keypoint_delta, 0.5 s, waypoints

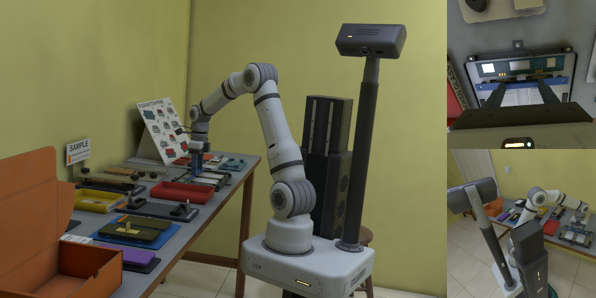R -74 456 1860, 0 100 0, 24 0 97, 69. Base. Camera 502, 1 19 98, 100 -7 0

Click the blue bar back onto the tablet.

R500514500503500510498500491 B500500500
